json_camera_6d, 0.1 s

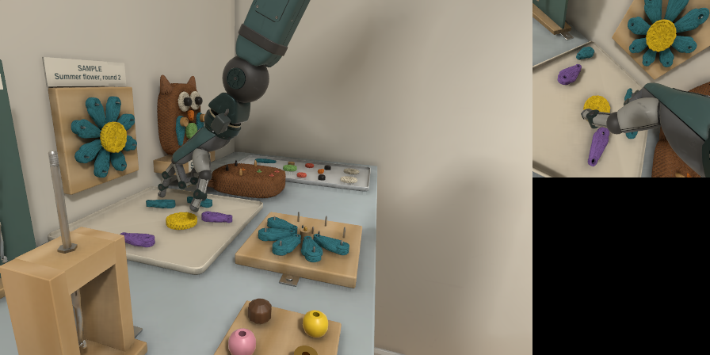R -127 41 621, 8 97 24, -93 -2 38, 55, tips 68 20 113, 21 42 63, 5 138 115. Base. Camera 259, 3 -96 -29
{"arm": {"position": [-0.127, 0.041, 0.621], "rotation": [-0.369, 0.256, -0.893, -0.926, -0.018, 0.378], "gripper": 0.055, "thumb": [0.068, 0.020, 0.113], "index": [0.021, 0.042, 0.063], "middle": [0.005, 0.138, 0.115]}, "base": [0.000, 0.000, 0.000]}

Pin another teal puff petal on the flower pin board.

{"arm": {"position": [-0.127, 0.039, 0.621], "rotation": [-0.370, 0.257, -0.893, -0.925, -0.016, 0.379], "gripper": 0.058, "thumb": [0.068, 0.020, 0.113], "index": [0.021, 0.041, 0.064], "middle": [0.004, 0.144, 0.111]}, "base": [0.000, 0.000, 0.000]}
